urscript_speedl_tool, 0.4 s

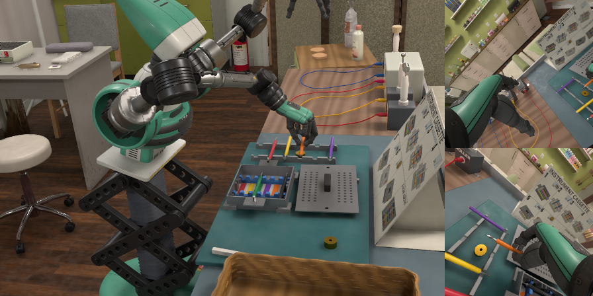R 182 665 1409, 7 100 -2, 97 -7 -24, 6, tips 15 35 124, 24 55 126, 7 56 125, -10 42 59, -22 41 53. L 238 356 1681, 0 100 0, -93 0 38, 96, tips 15 12 123, 21 -106 124, 4 -106 125, -13 -107 122, -28 -104 102. Base. Camera 765, -3 43 90, 100 8 0

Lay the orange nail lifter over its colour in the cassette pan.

speedl(in_tool([-0.239, -0.094, 0.001, -0.17, 0.00, 0.00]), a=5) # right
rq_move(255) # right
set_thumb([0.000, 0.000, 0.000]) # right
set_index([0.000, 0.000, 0.000]) # right
set_middle([0.000, 0.000, 0.000]) # right
set_ring([0.000, 0.000, 0.000]) # right
set_little([0.000, 0.000, 0.000]) # right
speedl(in_tool([0.000, 0.000, 0.000, 0.00, 0.00, 0.00]), a=5) # left
rq_move(0) # left
set_thumb([0.000, 0.000, 0.000]) # left
set_index([0.000, 0.000, 0.000]) # left
set_middle([0.000, 0.000, 0.000]) # left
set_ring([0.000, 0.000, 0.000]) # left
set_little([0.000, 0.000, 0.000]) # left
set_base([0.000, 0.000, 0.000])
